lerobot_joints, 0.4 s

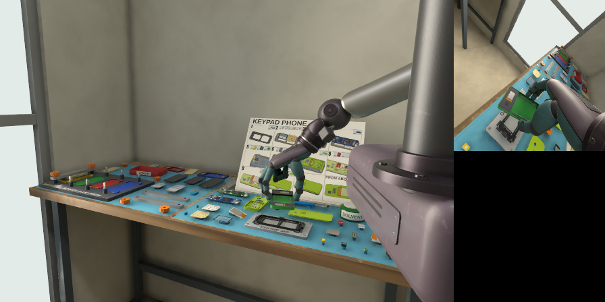R joints 27 76 65 106 -63 28 -30, 436 259 895, 0 0 -100, 0 100 0, 53, tips 16 12 124, 24 80 126, 6 80 125, -11 42 57, -22 42 52. Torso joints 765. Base. Camera -291 269 1130, 97 18 -17, 19 -98 2
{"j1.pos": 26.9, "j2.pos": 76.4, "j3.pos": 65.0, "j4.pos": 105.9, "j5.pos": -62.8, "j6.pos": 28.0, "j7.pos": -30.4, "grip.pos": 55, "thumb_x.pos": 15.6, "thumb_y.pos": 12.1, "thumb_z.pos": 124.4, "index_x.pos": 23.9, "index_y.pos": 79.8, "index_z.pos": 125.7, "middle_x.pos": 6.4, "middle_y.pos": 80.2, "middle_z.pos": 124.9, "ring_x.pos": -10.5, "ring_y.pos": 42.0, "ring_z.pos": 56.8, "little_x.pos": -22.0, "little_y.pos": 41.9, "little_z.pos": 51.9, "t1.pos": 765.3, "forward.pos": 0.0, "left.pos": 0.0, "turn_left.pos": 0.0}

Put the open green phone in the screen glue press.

{"j1.pos": 26.8, "j2.pos": 76.3, "j3.pos": 65.0, "j4.pos": 105.9, "j5.pos": -62.8, "j6.pos": 28.0, "j7.pos": -30.4, "grip.pos": 40, "thumb_x.pos": 16.2, "thumb_y.pos": 20.8, "thumb_z.pos": 123.6, "index_x.pos": 23.6, "index_y.pos": 76.0, "index_z.pos": 124.6, "middle_x.pos": 6.3, "middle_y.pos": 76.3, "middle_z.pos": 124.2, "ring_x.pos": -10.7, "ring_y.pos": 42.3, "ring_z.pos": 56.5, "little_x.pos": -21.3, "little_y.pos": 41.0, "little_z.pos": 52.5, "t1.pos": 765.3, "forward.pos": 14.9, "left.pos": 88.2, "turn_left.pos": -1.7}
